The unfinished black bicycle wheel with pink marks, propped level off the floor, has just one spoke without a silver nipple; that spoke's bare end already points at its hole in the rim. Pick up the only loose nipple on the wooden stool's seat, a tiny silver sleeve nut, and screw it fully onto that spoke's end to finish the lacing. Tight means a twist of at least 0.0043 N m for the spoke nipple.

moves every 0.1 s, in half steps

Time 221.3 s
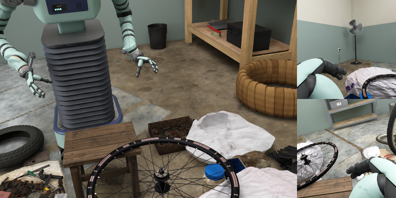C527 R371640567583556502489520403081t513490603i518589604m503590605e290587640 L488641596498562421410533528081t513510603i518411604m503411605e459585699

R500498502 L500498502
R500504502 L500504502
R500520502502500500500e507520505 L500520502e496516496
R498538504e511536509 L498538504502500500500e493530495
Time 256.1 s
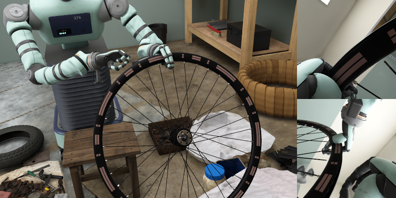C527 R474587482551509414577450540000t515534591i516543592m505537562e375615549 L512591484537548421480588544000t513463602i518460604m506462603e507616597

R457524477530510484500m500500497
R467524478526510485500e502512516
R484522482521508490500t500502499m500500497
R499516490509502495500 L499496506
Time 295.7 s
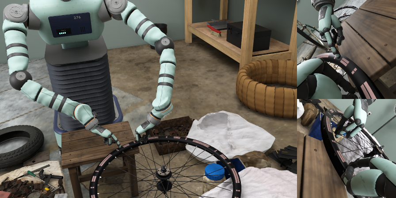C527 R442701528510599495588489453000t528565579i524592602m505534554e355618544 L481699532498600505592500539000t512470604i515455606m505464562e512605588

Li499495500
Li499498499
Lt500499501
hold
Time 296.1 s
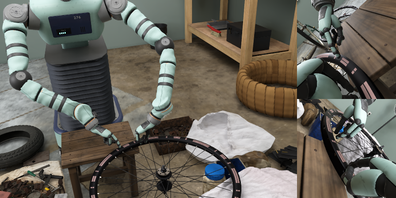C527 R442701528510599495588489453000t528565579i524592602m505534554e355618544 L481699532498600505592500539000t512470604i514452605m505463563e512605588

Ri499494502 L500506504i500501500
L503514506
L494508503
L484502498t501500500
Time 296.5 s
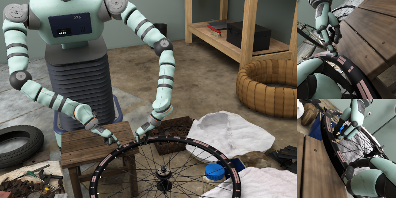C527 R442701528510599495588489453000t528565579i524592602m505534554e355618544 L481701532498600505592500539000t512469605i514452606m505463563e510607588

Ri499495502 L479498494
L479498494i499497501
L479498494t501499499i498493502
L479498494i498490503
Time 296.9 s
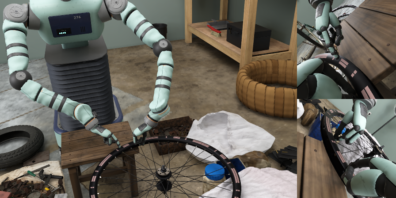C527 R442701528510599495588489453000t528565579i524592602m505534554e355618544 L477701531498600505592499539000t512471605i515462602m505463563e509607587

L477498493i497487504
L479498492t500498500i497484505
Ri500495501 L490488497i499493501
L500482502i500498500
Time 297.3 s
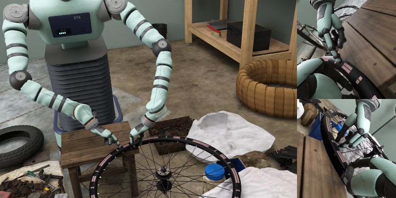C527 R442701528510599495588489453000t528565579i524592602m505534554e355618544 L474700530498600505592499539002t512470605i513447607m505463563e508607586

Ri500496501 L527484511t501497499i500502499
Ri500495502 L549494521t501499500i501504499
L534506516i500504499
Ri499495502 L511514509
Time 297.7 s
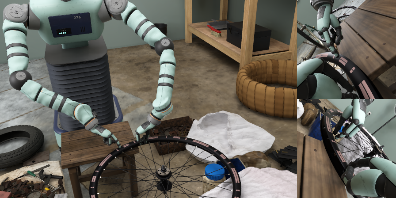C527 R442701528510599495588489453000t528565579i524592602m505534554e355618544 L481700533498600505592500539000t513469605i513451606m505463563e511606589

L494510501i500502500
L483502496
L481498494
L479498494
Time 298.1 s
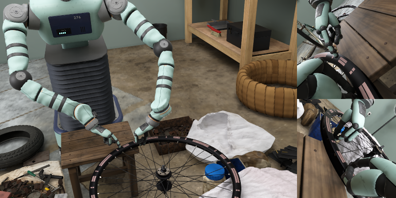C527 R442701528510599495588489453000t528565579i524592602m505534554e355618544 L479701532498600505592499539000t513469605i514458604m505463563e510607588

Ri500496502 L479498494t500500499i499495501
L477498495i498491502
L477498493i498488503
Ri500497501 L479498492t500498500i497485505
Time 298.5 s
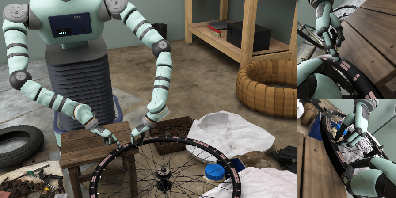C527 R442701528510599495588489453000t528565579i524592602m505534554e355618545 L475701530498600505592500539000t512471604i514454605m505463563e508608587

L490488497t501498500i500496501
L502482502t501494498i501506498m500500499
L527484511t502491498i502511497m500500497
L546492519t501500500i500502500m500500499
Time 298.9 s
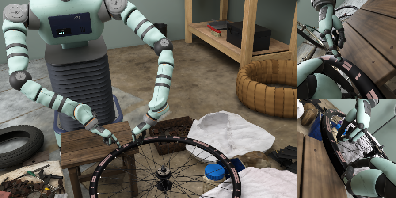C527 R442701528510599495588489453000t528565579i524592602m505534554e355618544 L478699531498600505592499539000t513466603i514455604m505463561e510606588

L534496516t500503501m500500501
L513496507
hold
hold
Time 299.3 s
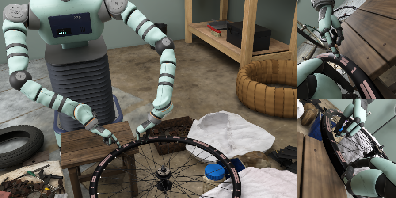C527 R442701528510599495588489453000t528565579i524592602m505534554e355618544 L481699533498600505592500539000t513469604i513453605m505463563e512606590

L498500498509492505500
L500504498519486508500
L500508498519488506500
L498510498512492503500
